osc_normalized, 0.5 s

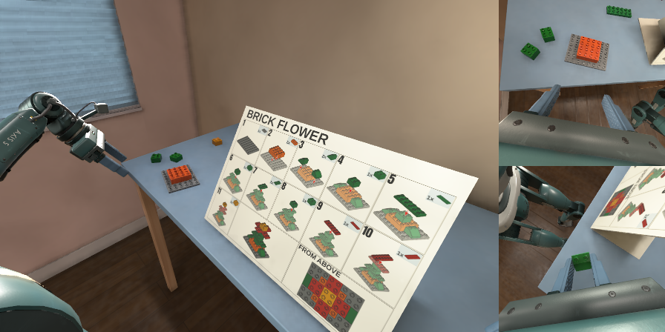R 308 -168 153, -16 34 -93, 91 40 -1, 30. L 472 588 94, 43 -34 -84, -61 -79 0, 78. Base. Head 24 31. Camera 111 37 427, 78 35 -52, 41 -91 0

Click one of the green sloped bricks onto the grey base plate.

[-0.073, 0.715, -0.030, -0.008, 0.004, -0.086, 0.99, 0.000, 0.000, 0.000, 0.000, 0.000, 0.000, -0.42, 0.000, 0.000, 0.000, 0.000, 0.000]
